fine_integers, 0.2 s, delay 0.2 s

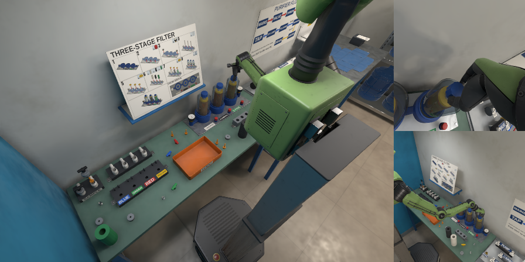R 638 -423 216, -4 -8 -100, 85 -53 0, 19, tips 24 25 124, 14 72 125, 6 45 63, -10 43 55. Base. Camera -144 458 1010, 51 -39 -77, -57 -82 3
63802,-42251,21608,27066,15002,-1156,1915,2380,2454,12356,1407,7245,12455,611,4493,6285,-1022,4321,5539,0,0,0

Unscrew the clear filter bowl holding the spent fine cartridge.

64092,-41850,21453,21789,18926,-3846,479,1627,6346,10653,2208,2927,10552,613,4498,6280,-1020,4325,5530,-12,0,7
